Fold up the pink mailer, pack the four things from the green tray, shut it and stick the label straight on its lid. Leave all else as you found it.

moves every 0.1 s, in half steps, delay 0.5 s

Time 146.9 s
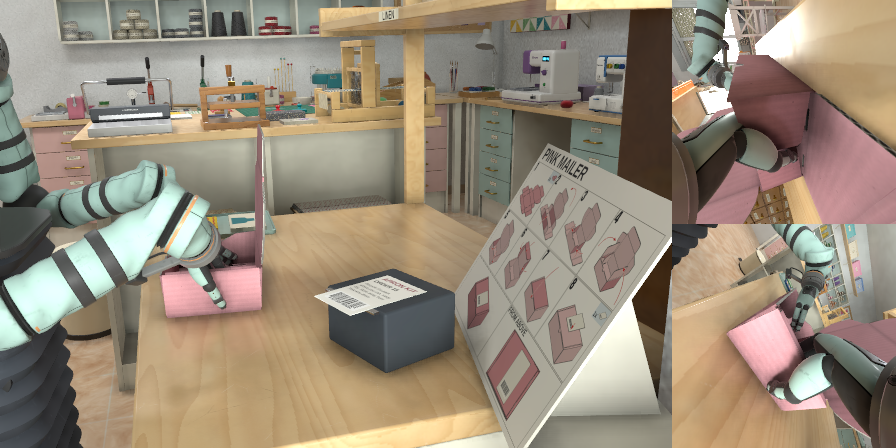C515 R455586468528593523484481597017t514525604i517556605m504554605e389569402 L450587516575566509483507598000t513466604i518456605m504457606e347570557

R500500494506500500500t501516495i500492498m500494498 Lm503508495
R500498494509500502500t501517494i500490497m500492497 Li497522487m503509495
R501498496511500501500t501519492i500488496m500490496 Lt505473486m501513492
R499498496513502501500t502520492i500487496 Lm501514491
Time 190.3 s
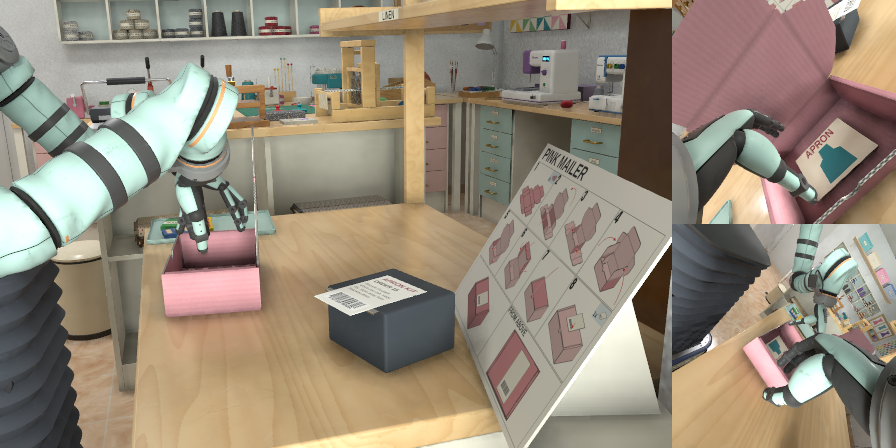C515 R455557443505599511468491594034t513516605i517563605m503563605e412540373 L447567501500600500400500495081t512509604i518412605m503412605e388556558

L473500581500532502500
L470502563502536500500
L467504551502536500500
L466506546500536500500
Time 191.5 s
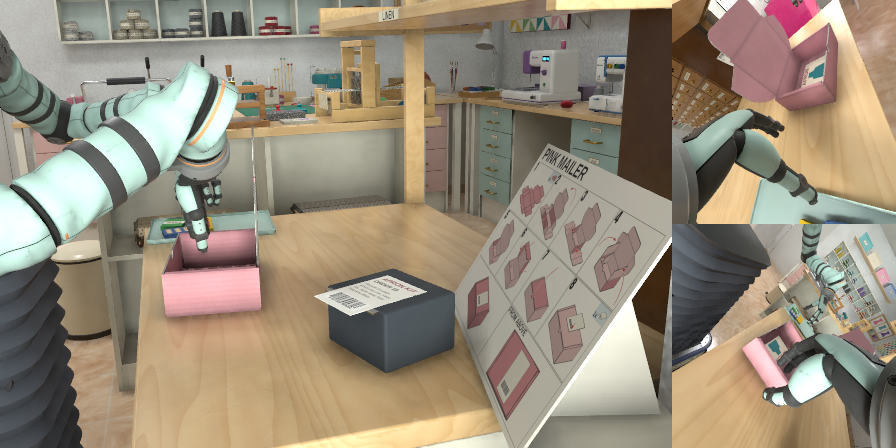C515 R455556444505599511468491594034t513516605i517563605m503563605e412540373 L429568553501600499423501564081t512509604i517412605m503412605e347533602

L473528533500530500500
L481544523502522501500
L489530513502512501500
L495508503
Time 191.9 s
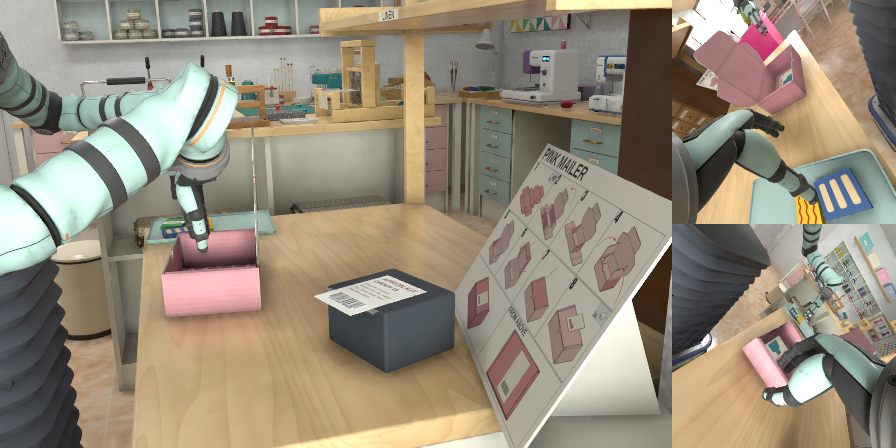C515 R455556444505599511468491594034t513516605i517563605m503563605e412540373 L422570563501600500445501584081t512509604i517412605m503412605e341528604

hold
hold
hold
hold
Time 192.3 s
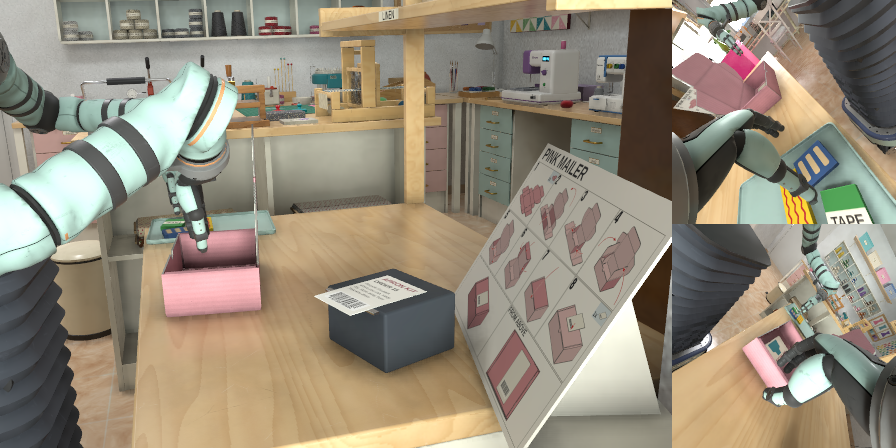C515 R455556444505599511468491594034t513516605i517563605m503563605e412540373 L416577571500600499465501594081t512509604i517412605m503412605e339529604

L500498498
hold
hold
L500500498t500497501i500505501m500503500
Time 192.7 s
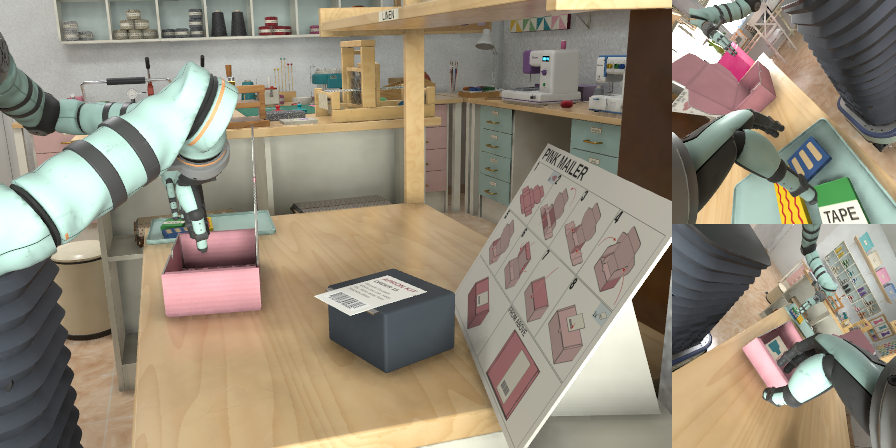C515 R455556444505599511468491594034t513516605i517563605m503563605e412540373 L415578571500600500467500594081t512509604i517412605m503412605e338529604

L498504499500498500500t500491501i500510501m500508500
L498506499t500488501i500513500m500512500
L497504497500498500500t500489500i500511500m500512500
L497504497500498500500t500491499i500503499m500510500e497512495
L498506499500498500500t500497500i500504500m500505500
L498506499500498500500t500499500i501500500m501500500
L498506499500498500500t500495500i500505500m500501500
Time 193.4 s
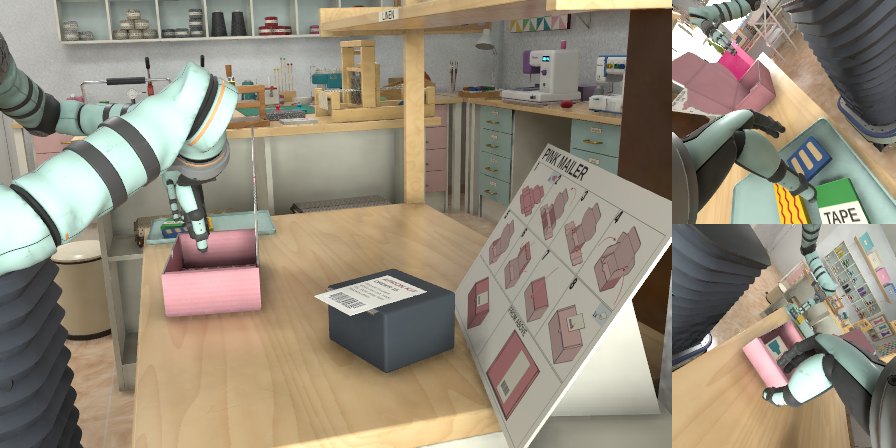C515 R455556444505599511468491594034t513516605i517563605m503563605e412540373 L415579571500600500466500594077t513506605i517418606m503416605e338530603

L495506497500498500500t500499500i500502500
L495504497500496500500t500498500i500503500m500502500
L498504499i500499500
L498506499i500499500
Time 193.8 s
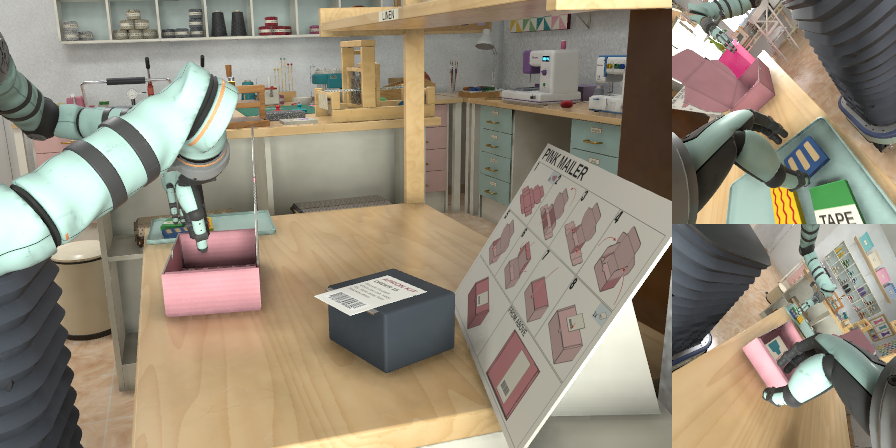C515 R455556444505599511468491594034t513516605i517563605m503563605e412540373 L415581571500600500465500594054t513494604i517427605m503428605e338532602

L498510499i500499500
L500514498502498500500
L500516498
L498516499
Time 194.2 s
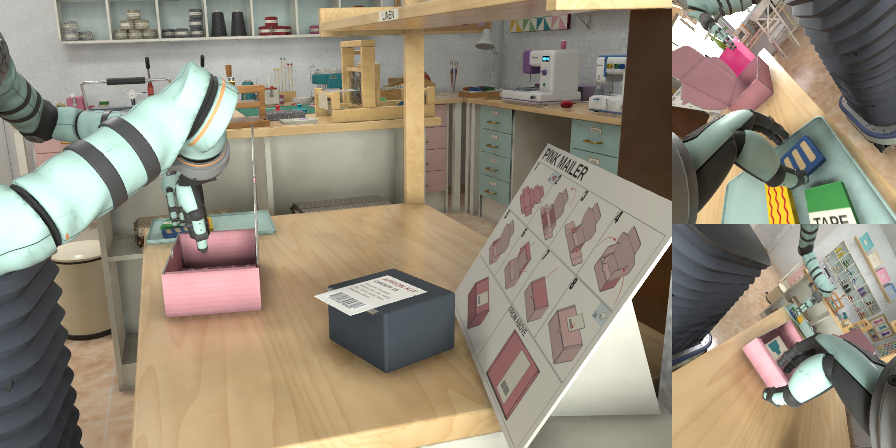C515 R455556444505599511468491594034t513516605i517563605m503563605e412540373 L415582570499600499463500593050t513492605i518431605m503429605e337533602

L498510499
hold
hold
Lt500498500i500503500m500503500
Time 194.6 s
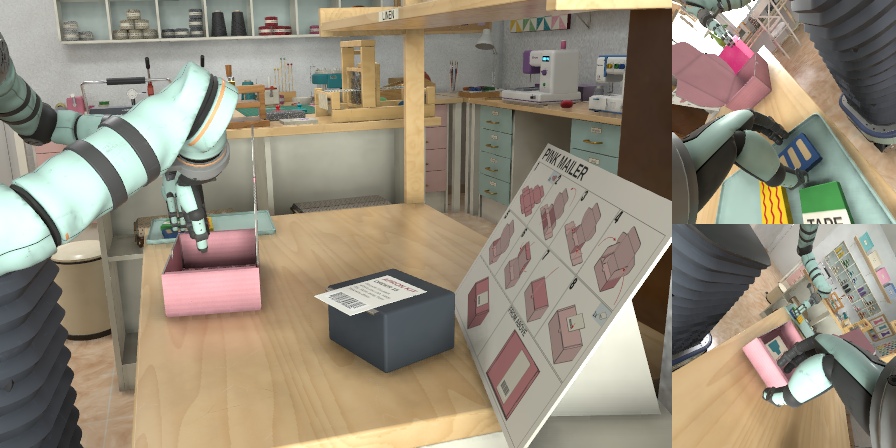C515 R455556444505599511468491594034t513516605i517563605m503563605e412540373 L415585570499600500462500592049t513492605i518430605m503430605e337535601

Lt500496500i500505500m500505500
Lt500496500i500505500
Lt500495500i500505500m500505500
Lt500500499i500501500m499500500
Lt500493500i500504500m500501500
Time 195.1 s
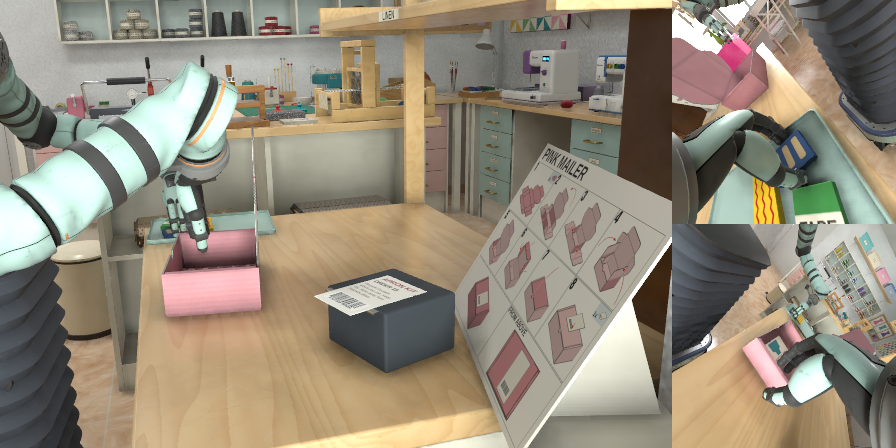C515 R455556444505599511468491594034t513516605i517563605m503563605e412540373 L415588570500600500462500592049t513492605i518430605m504430605e337536600

Lt501487498i500507499m500503499
Lt501483497i500510498m500505499
L498494500
L498474500t501484497i500512498m500507499
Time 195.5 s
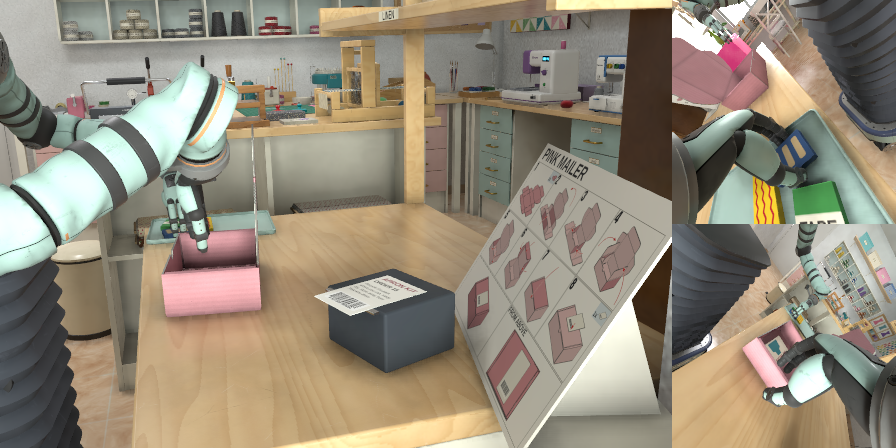C515 R455556444505599511468491594034t513516605i517563605m503563605e412540373 L415588570500600500462500592043t513489605i518434605m504434605e337536600

L500452498
L506434490
L515426478498502500500i499512498
L532442455498508500500
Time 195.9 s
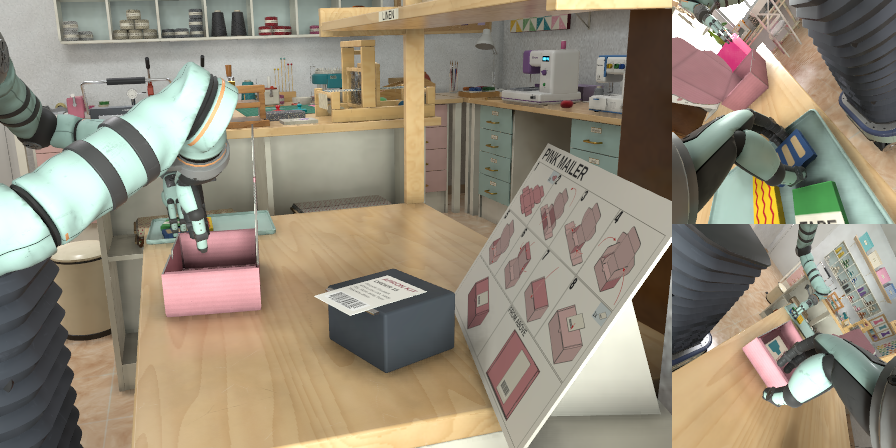C515 R455556444505599511468491594034t513516605i517563605m503563605e412540373 L415588570500600500462500592040t513487604i518435605m503434605e337536600

L552462434500512500500e579514493
L563472421500514498500
L564478416498514499500
L563480414498514500500
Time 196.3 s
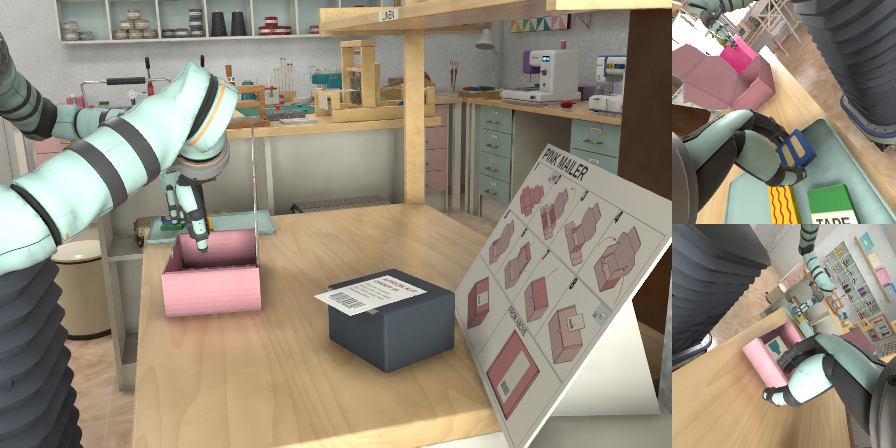C515 R455556444505599511468491594034t513516605i517563605m503563605e412540373 L415579570500600501462499592040t513487604i518435605m503434605e338531603

L559480413500512498500
L547484406500510498500
L533492399500508498500e576524450
L523496395500506498500e567526444
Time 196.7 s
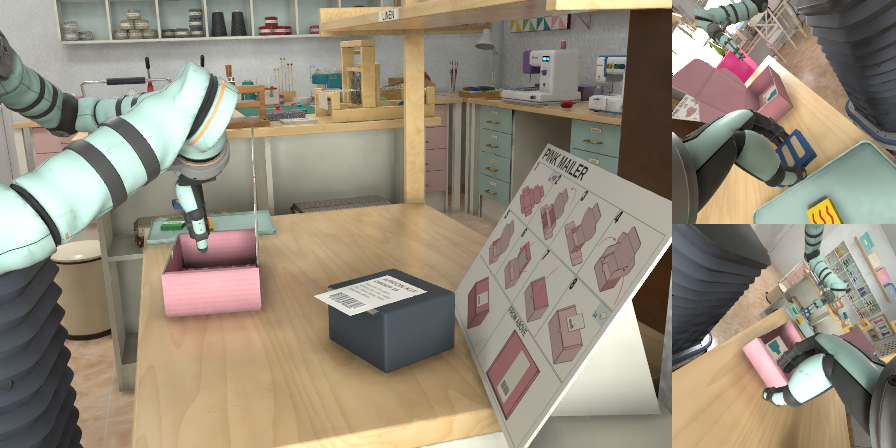C515 R455556444505599511468492594034t513516605i517563605m503563605e412540373 L426570557500600500469500595040t513487604i517435605m503435605e353531603

L517498393498506499500e562522441
L514498391498504499500e561518438
L515500393500504498500e559518432
L515500393500506498500
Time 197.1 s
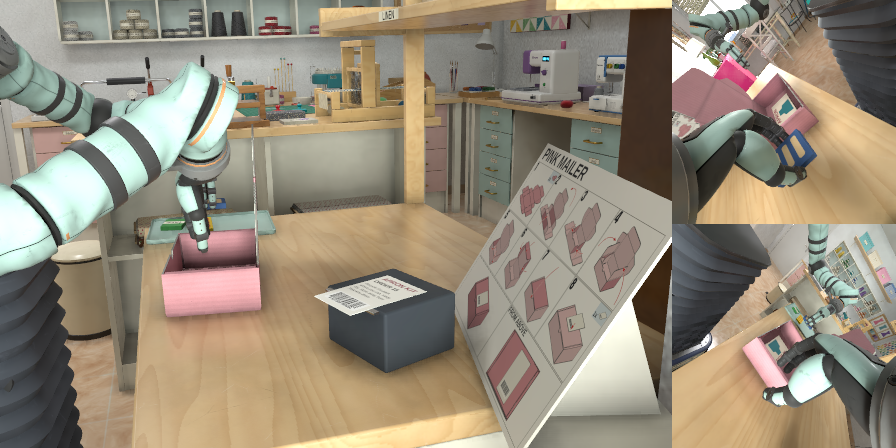C515 R455556444505599511468492594034t513516605i517563605m503563605e412540373 L439566537499600500479499598040t513487604i517435605m503435605e374534595

L515502393498506499500t500483497
L513508402498504499500
L510514417498502499500
L504510451
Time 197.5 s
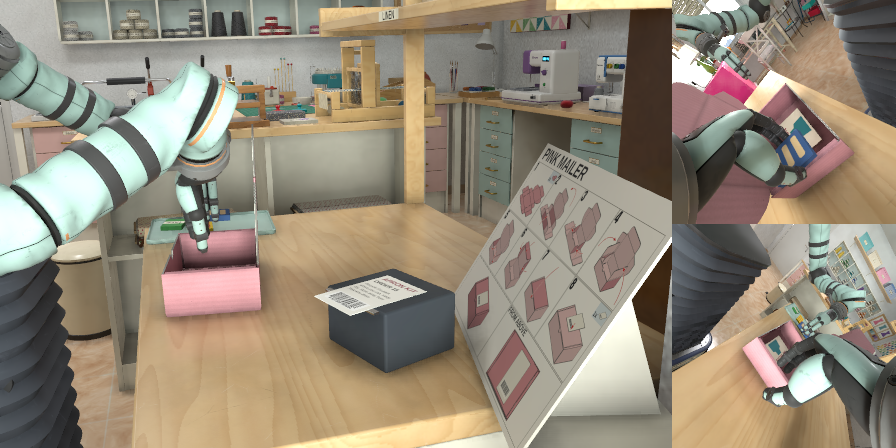C515 R455556443505599511468491594034t513516605i517563605m503563605e412540373 L444566513499600500483500599040t513487604i517435605m503435605e389538583

L500504484
hold
hold
hold
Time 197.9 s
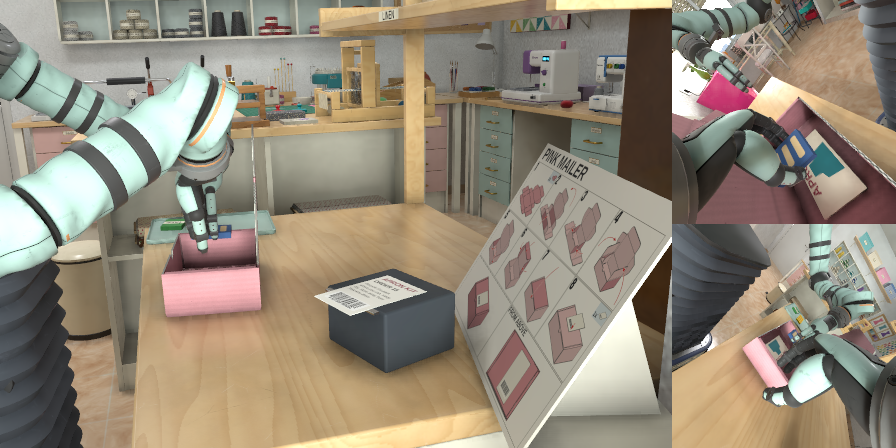C515 R455557443505599511468491594034t513516605i517563605m503563605e412540373 L448568490499600501487499599040t513487604i517435605m503435605e401540567

hold
L497498503
hold
hold
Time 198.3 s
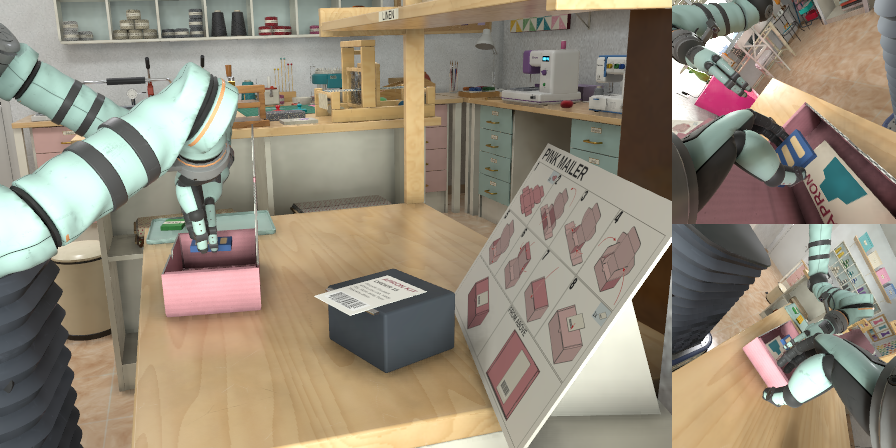C515 R455556443505599511468491594034t513516605i517563605m503563605e412540373 L449569484500600500488500599040t512487604i517435605m503435605e403541562

hold
L499532502500502500500
L500562502e479534481
L500560500500500500500
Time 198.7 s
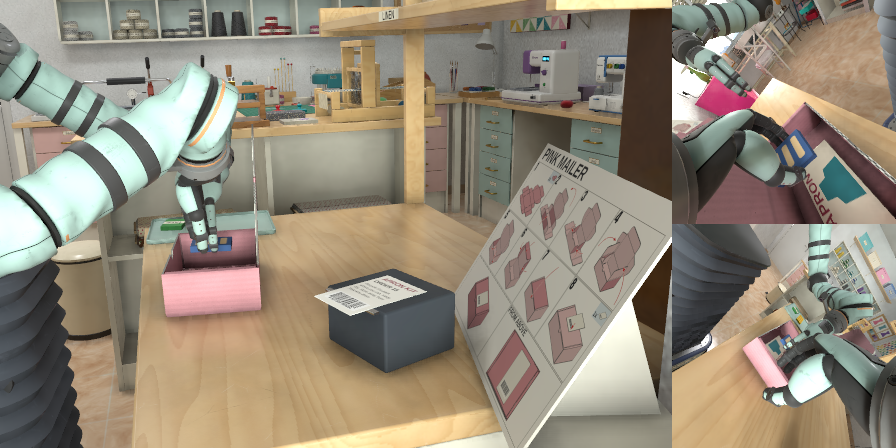C515 R455557443505599511468491594034t513516605i517563605m503563605e412540373 L449570484500600500488500599040t512487604i517435605m503435605e403541562

L498546500
L496532501
L496520501
hold
L498500500
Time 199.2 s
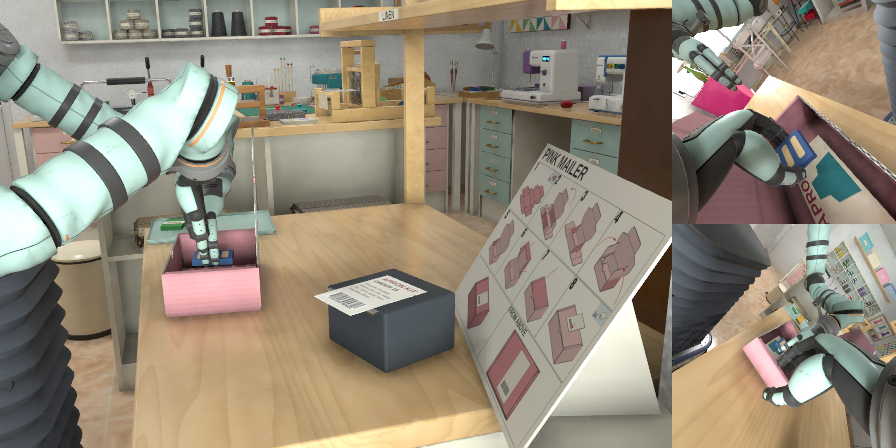C515 R455556443505599511468491594034t513516605i517563605m503563605e412540373 L449577484500600500489500599040t512487604i517435605m503435605e400545560

hold
hold
Lt500487499i500509499m501505499
L499496502t500496500i500503500m500502500
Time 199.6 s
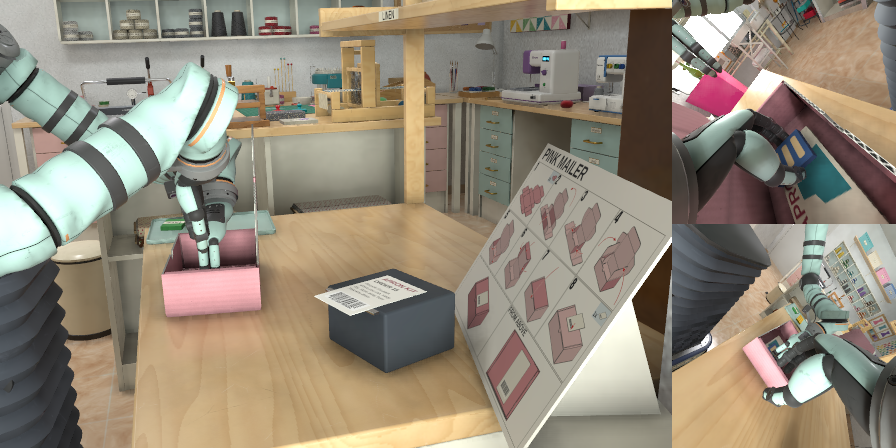C515 R455556443505599511468491594034t513516605i517563605m503563605e412540373 L449585484500600500488500599040t512487604i517435605m503435605e397549558

Lt500501500i500499500m500499500
Li500498500m500498500
Lt500501500i500498500m500498500
Lt500502500i500498500m500497500
Lt500505500i500495500m500495500
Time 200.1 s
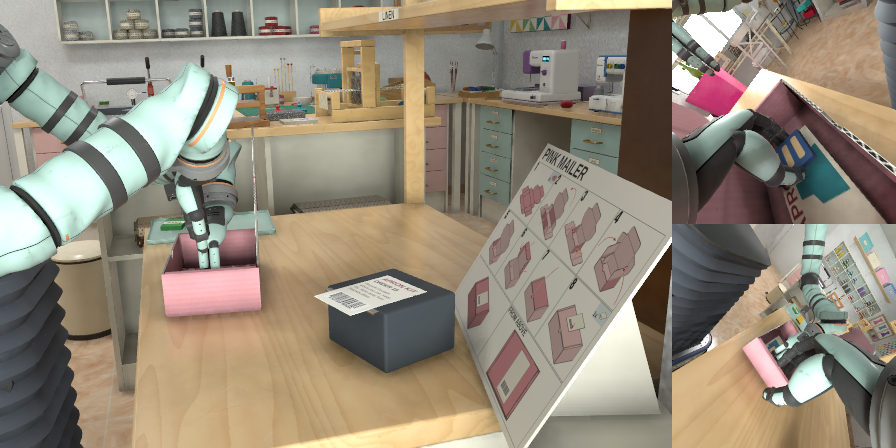C515 R455556443505599511468491594034t513516605i517563605m503563605e412540373 L449586484500600500488500599040t512488604i518435605m504435605e397549558

Li500494500m500495500
hold
Li500498500
hold
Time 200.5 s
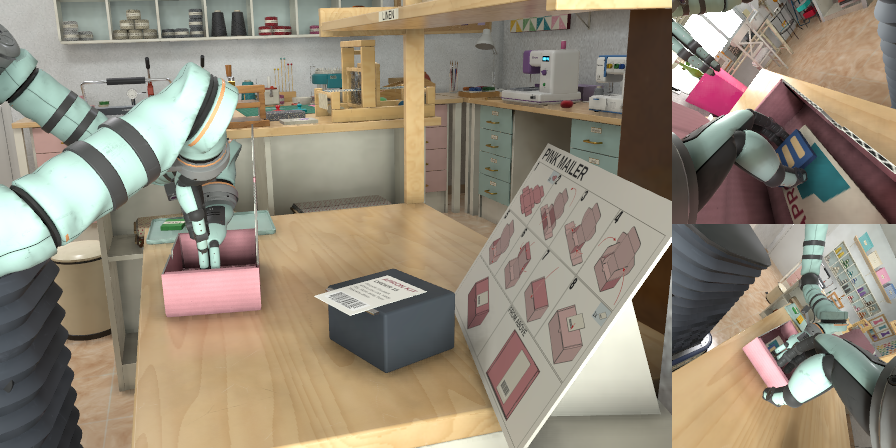C515 R455556443505599511468491594034t513516605i517563605m503563605e412540373 L449586484500600500488500599045t512490604i518433605m503432605e397549558

L498496500
L498492500
L498470500
L497446503
L496426509
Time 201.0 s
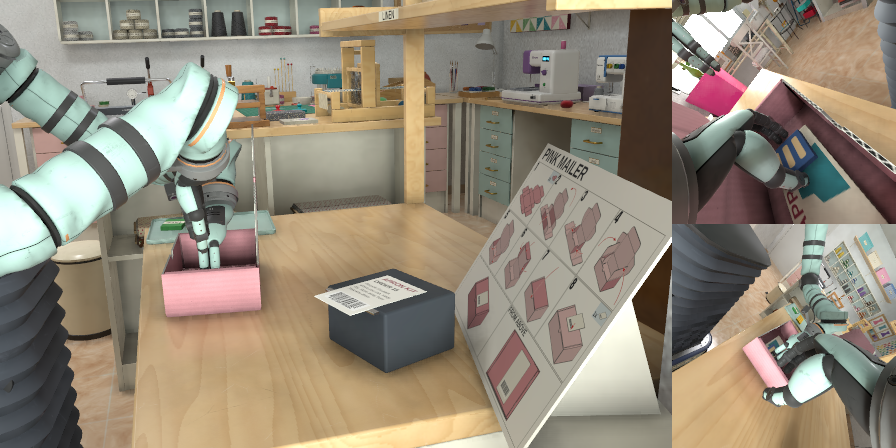C515 R455556443505599511468491594034t513516605i517563605m503563605e412540373 L449586484500600500488500599055t512494604i518427605m503427605e397549558

L495418520500498500500
L490440550500490500500
L485468582500480502500e467492566
L482484601499476502500e448500575
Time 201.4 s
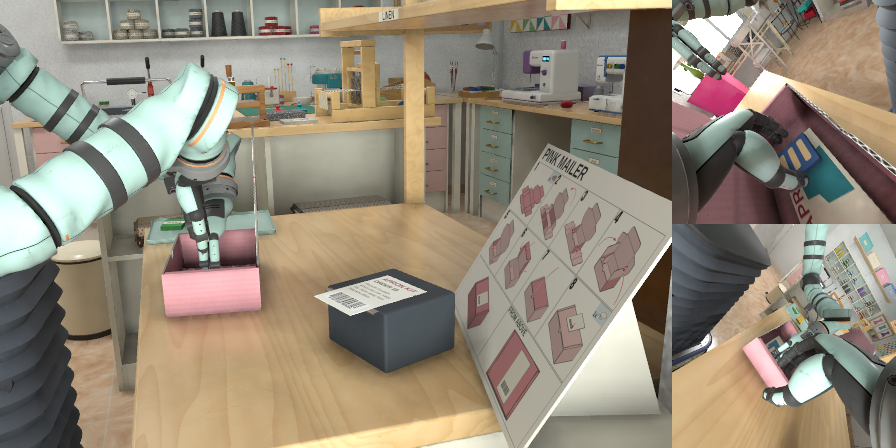C515 R455557443505599511468491594034t513516605i517563605m503563605e412540373 L449581484500600500488500599055t512494604i518427605m503427605e398547559

L480492610498476500500e437498578
L480496612500474500500e432492575
L480498610502474501500e431488569
L480498610500476502500e429484561
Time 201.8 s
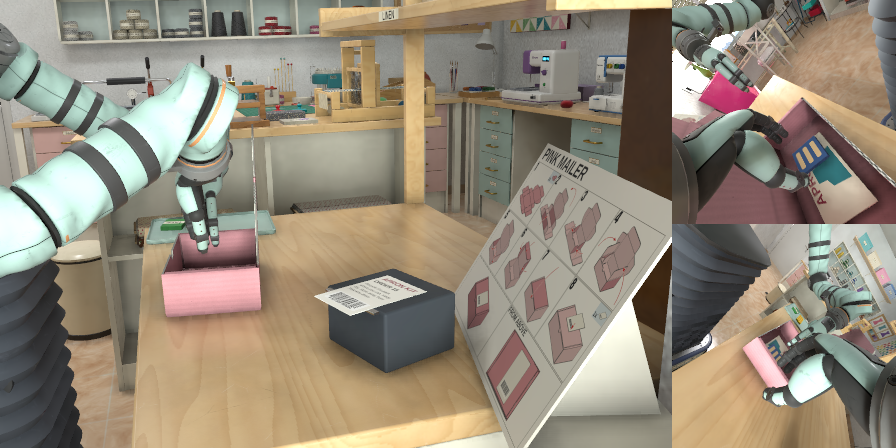C515 R455557443505599511468491594034t513516605i517563605m503563605e412540373 L448568492501600500483500598055t512494604i518427605m503427605e400541567

L479498608500474502500e425480556
L476498601502472501500e425480547
L471502592502470500500
L465504577500466500500
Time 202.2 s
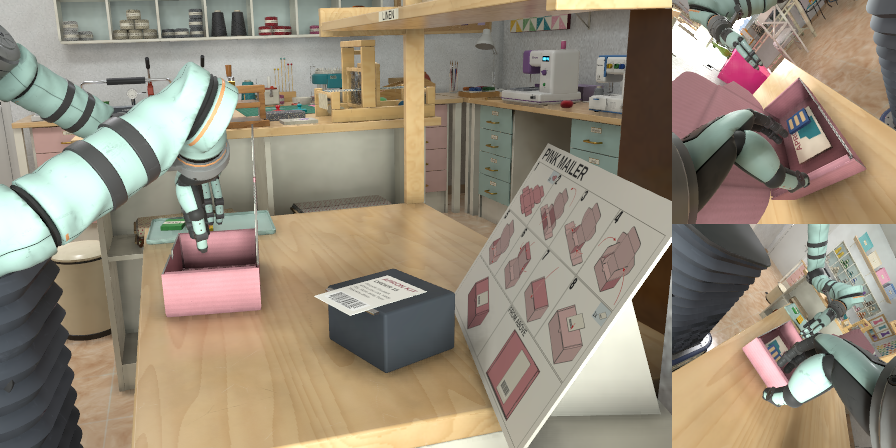C515 R455556443505599511468491594034t513516605i517563605m503563605e412540373 L444566516501600499464501593055t512494604i518427605m503427605e386540583

L461504565500464500500
L460506562502462501500
L460506562500462502500
L460504562500462500500e426486510
